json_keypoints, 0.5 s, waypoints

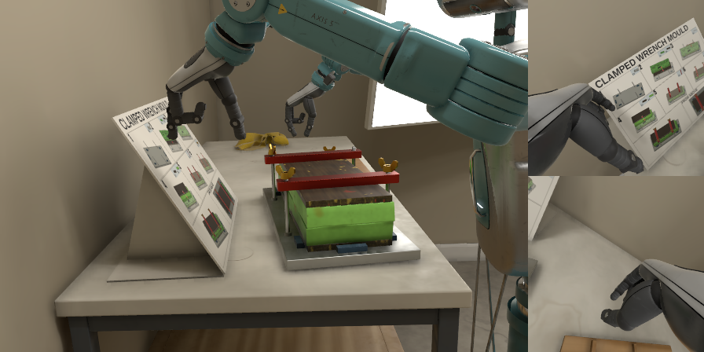R 604 -179 940, 1 0 -100, 100 -9 1, 10, tips 15 29 124, 15 65 125, 6 43 74. L 577 446 1038, 6 -34 -94, -99 -14 -1, 62, tips 15 5 124, 15 -99 125, 6 -43 74. Base. Camera 255 1074 1136, 34 -91 -24, -94 -33 -5
{"right": {"points": [602.9, -179.0, 1060.2, 589.1, -177.2, 940.0, 619.1, -180.0, 940.3], "thumb": [15.4, 29.0, 124.1], "index": [15.5, 65.0, 125.4], "middle": [6.0, 43.3, 74.1]}, "left": {"points": [569.6, 486.5, 1150.6, 536.6, 440.4, 1037.2, 617.5, 452.1, 1038.4], "thumb": [15.2, 5.5, 124.3], "index": [14.9, -99.2, 125.2], "middle": [6.2, -43.5, 74.2]}, "base": [0.0, 0.0, 0.000]}

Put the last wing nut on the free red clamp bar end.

{"right": {"points": [599.4, -353.3, 1026.6, 588.2, -344.3, 906.5, 611.6, -363.7, 906.7], "thumb": [16.0, 28.6, 124.1], "index": [15.0, 65.1, 125.0], "middle": [5.8, 43.6, 73.8]}, "left": {"points": [569.6, 486.5, 1151.0, 536.8, 440.4, 1037.6, 617.4, 452.2, 1038.8], "thumb": [15.2, 5.3, 124.6], "index": [14.9, -98.8, 125.1], "middle": [6.2, -43.5, 74.3]}}
